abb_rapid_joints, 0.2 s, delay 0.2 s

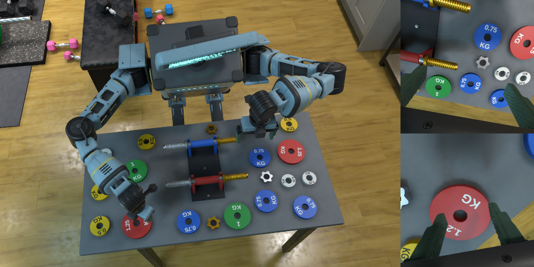R joints 126 40 -100 80 -85 85 -105, 600 -273 880, 0 0 -100, 59 81 0, 60. L joints 151 41 -91 109 -62 100 -110, 430 177 1088, 0 0 -100, 0 100 0, 110. Torso joints 360. Base. Camera 983 -60 2151, -49 3 -87, 12 99 -2
T_ROB_R: MoveAbsJ [126.2,40.1,-99.7,80.0,-84.7,85.1,-104.5], vmax, fine, tool0;
T_ROB_R: g_MoveTo 59.7;
T_ROB_L: MoveAbsJ [151.0,41.5,-90.8,109.3,-61.6,100.4,-109.6], vmax, fine, tool0;
T_ROB_L: g_MoveTo 110.0;
Set_torso [359.5];
Set_base [0.0,0.0,0.0];

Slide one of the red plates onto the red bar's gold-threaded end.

T_ROB_R: MoveAbsJ [121.6,35.8,-100.0,70.0,-85.9,81.9,-110.0], vmax, fine, tool0;
Set_base [-0.1,0.1,0.0];
